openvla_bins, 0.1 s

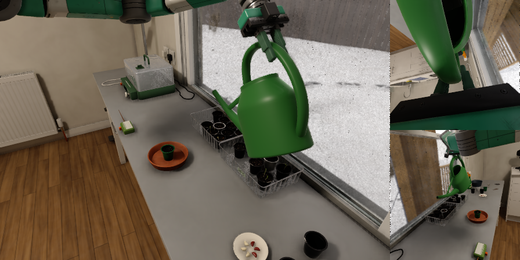R 199 -182 584, 31 93 -20, 92 -24 31, 26. Camera 1375, -3 -84 -54

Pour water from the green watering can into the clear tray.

127 126 131 124 129 127 0
